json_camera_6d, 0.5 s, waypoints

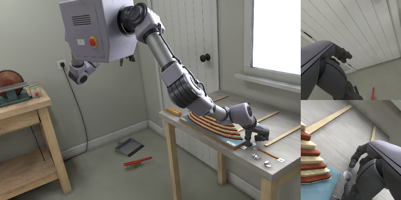R 472 200 1146, 12 92 36, 85 -29 44, 18, tips 15 23 109, 23 69 110, 5 43 74, -11 40 66, -27 37 59. L -160 -261 1744, 13 92 37, -65 36 -67, 96, tips 15 12 123, 26 -105 124, 5 -106 125, -16 -106 122, -39 -100 104. Base. Camera 661, -13 -92 -36
{"right": {"position": [0.472, 0.200, 1.146], "rotation": [-0.510, -0.255, 0.822, 0.852, -0.285, 0.440], "gripper": 0.018, "thumb": [0.015, 0.023, 0.109], "index": [0.023, 0.069, 0.110], "middle": [0.005, 0.043, 0.074], "ring": [-0.011, 0.040, 0.066], "little": [-0.027, 0.037, 0.059]}, "left": {"position": [-0.160, -0.261, 1.744], "rotation": [0.752, 0.152, -0.641, -0.646, 0.360, -0.673], "gripper": 0.096, "thumb": [0.015, 0.012, 0.123], "index": [0.026, -0.105, 0.124], "middle": [0.005, -0.106, 0.125], "ring": [-0.016, -0.106, 0.122], "little": [-0.039, -0.100, 0.104]}, "base": [0.000, 0.000, 0.000]}

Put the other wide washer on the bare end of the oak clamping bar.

{"right": {"position": [0.472, 0.207, 1.148], "rotation": [-0.509, -0.250, 0.824, 0.852, -0.286, 0.440], "gripper": 0.014, "thumb": [0.015, 0.027, 0.108], "index": [0.023, 0.064, 0.109], "middle": [0.005, 0.043, 0.074], "ring": [-0.011, 0.040, 0.065], "little": [-0.027, 0.037, 0.059]}, "left": {"position": [-0.159, -0.261, 1.744], "rotation": [0.752, 0.151, -0.642, -0.646, 0.359, -0.673], "gripper": 0.096, "thumb": [0.015, 0.012, 0.123], "index": [0.026, -0.105, 0.124], "middle": [0.005, -0.106, 0.125], "ring": [-0.016, -0.106, 0.122], "little": [-0.040, -0.100, 0.104]}, "base": [0.000, 0.000, 0.000]}
